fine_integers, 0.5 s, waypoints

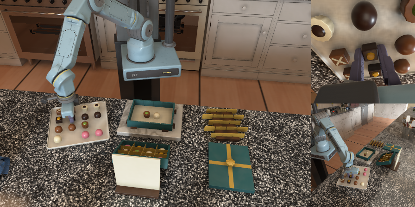R 535 -335 19, 0 0 -100, 100 7 0, 23. Base. Camera 1369 -103 761, -75 11 -65, 14 99 0
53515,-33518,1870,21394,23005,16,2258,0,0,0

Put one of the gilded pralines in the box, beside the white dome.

53540,-33321,4170,21377,23007,17,1678,-4,-21,-1
